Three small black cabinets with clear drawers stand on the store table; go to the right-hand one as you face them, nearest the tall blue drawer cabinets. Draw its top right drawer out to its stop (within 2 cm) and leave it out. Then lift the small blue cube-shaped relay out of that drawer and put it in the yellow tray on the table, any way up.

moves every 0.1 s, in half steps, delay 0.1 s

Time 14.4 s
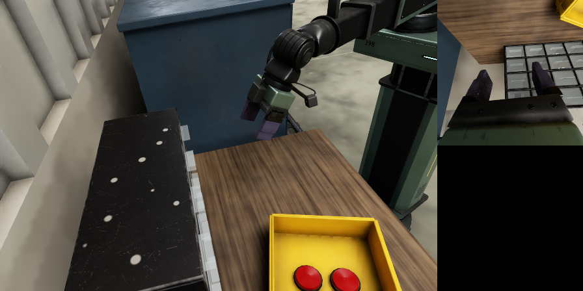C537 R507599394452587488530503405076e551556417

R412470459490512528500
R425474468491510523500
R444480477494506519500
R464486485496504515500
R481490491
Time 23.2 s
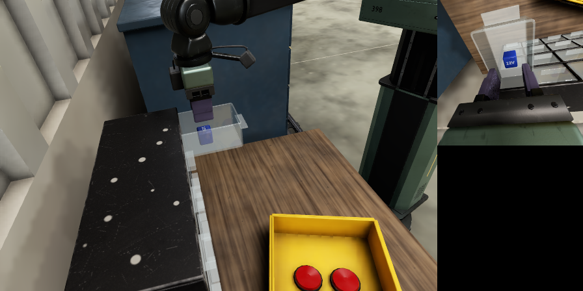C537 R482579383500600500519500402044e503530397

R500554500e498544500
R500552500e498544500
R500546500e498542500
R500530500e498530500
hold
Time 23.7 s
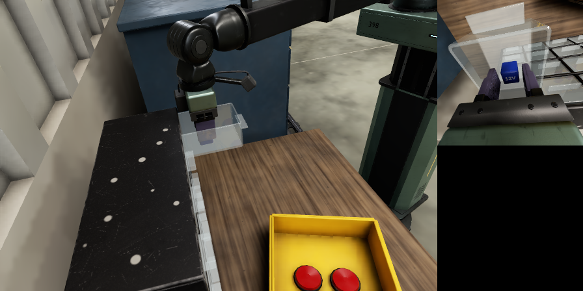C537 R482591383500600500519500402044e503543397

hold
R500498500500500500476
hold
hold
hold
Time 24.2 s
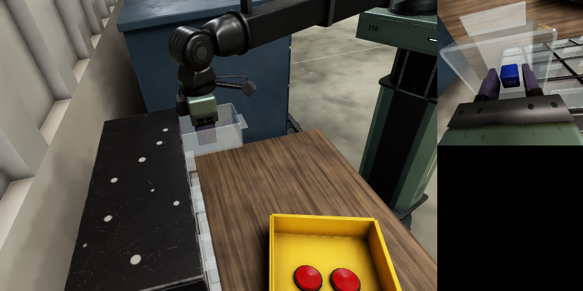C537 R482593383500600500519500402043e503544397

hold
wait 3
R500498500
R500486500e498486500
R500468500e498470500
R500454500e498458500
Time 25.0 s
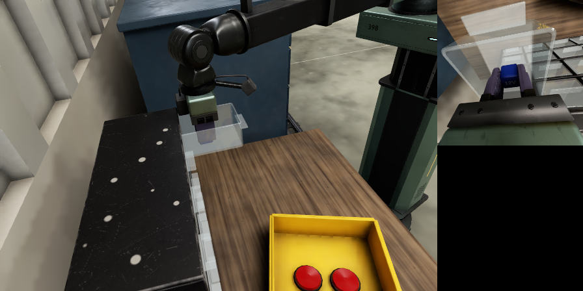C537 R482591383500600500519500402029e503543397

R500446500e500456500
R500442500e500456500
R500444500e500458500
R500450500e500458500
R500464500e500464500
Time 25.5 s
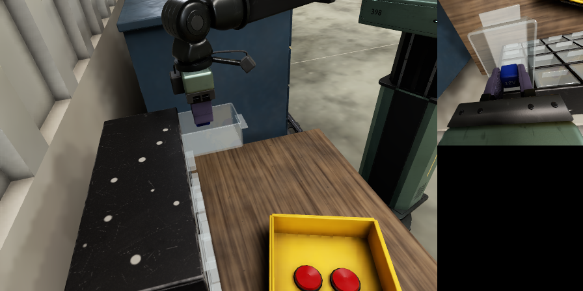C537 R482578383500600500519500402029e503528397

hold
R500498500
hold
hold
hold
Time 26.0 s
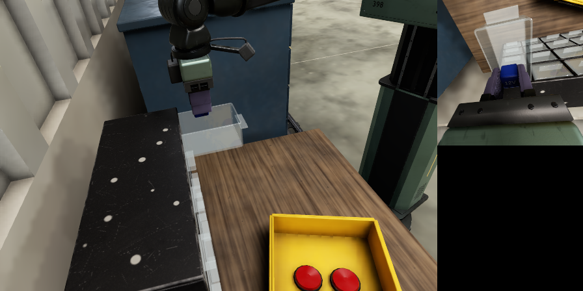C537 R482575383500600500519500402029e503526397

R518498485500486500500
R538498471500472500500
R556500454500458500500
R567500444500448498500
R571500442500444498500
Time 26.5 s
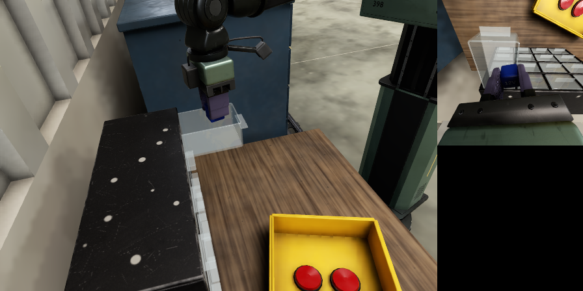C537 R492574375500600500543500410029e510526392

R573500440500442500500
R573500440500442500500
R573500440500444500500
R573500442500444498500
R573500442500444498500
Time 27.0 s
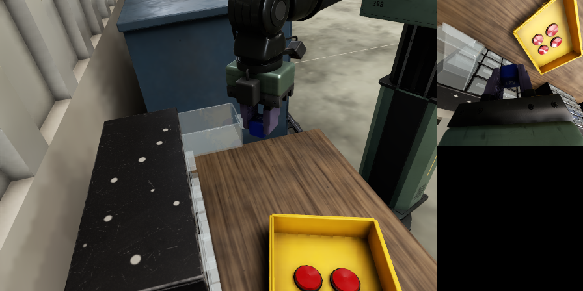C537 R512574359500600500584501446029e528526378

R562500449498452500500
R549500459498462500500
R535500473500472500500
R522500483500482500500
R511500490500492498500
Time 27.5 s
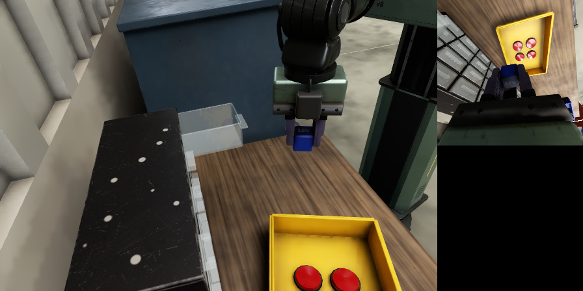C537 R526574348499600500598501482029e542526367

R505500495500498498500
R502500500500498500500
hold
hold
hold
R500504500
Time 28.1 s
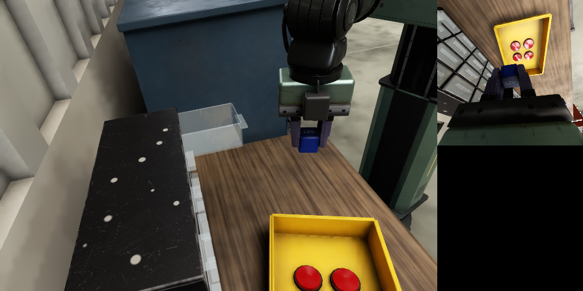C537 R527574347500600500599500485029e543526366

R500510500e500510500
R500520500e500520500
R500530500e500530500
R500540500e500538500
R500548500e500542500
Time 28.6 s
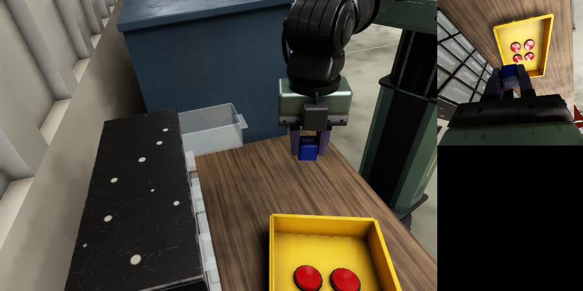C537 R527580347500600500599500485029e543530366

R500556500e500544500
R500558500e500542500
R500556500e500542500
R500558500e500542500
R500556500e500542500
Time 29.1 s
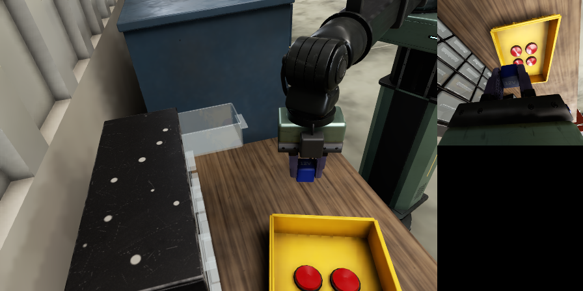C537 R527592347500600500599500485029e543542366

R500556500e500542500
R500556500e500542500
R500554500e500542500
R500558500e500542500
R500556500e500542500
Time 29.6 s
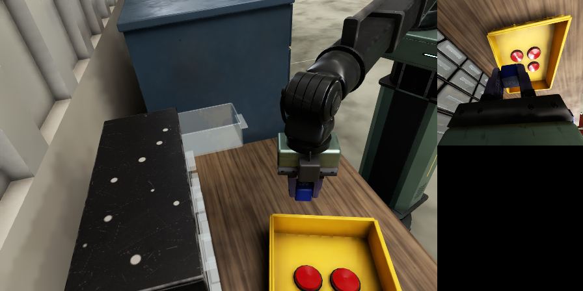C537 R527605347500600500599500485029e543555366

R500558500e500542500
R500554500e500542500
R500556500e500542500
R500554500e500542500
R500556500e500542500
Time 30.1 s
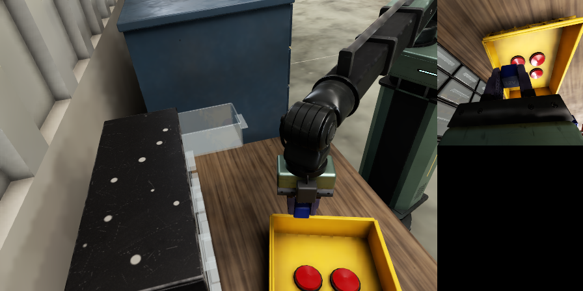C537 R527617347500600500599500485029e543567366

R500554500e500542500
R500550500e500542500
R500542500e500542500
R500528500e500528500
R500512500e500512500
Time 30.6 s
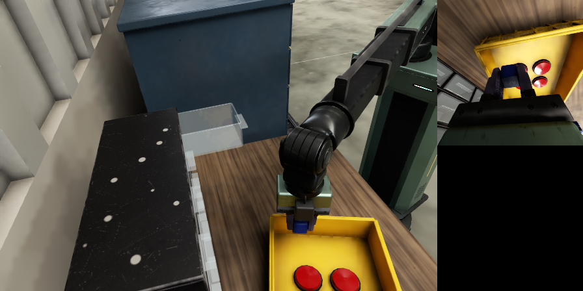C537 R527629347500600500599500485029e543579366

hold
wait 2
R500504500
R500518500e500518500
R500536500e500534500
R500550500e500544500
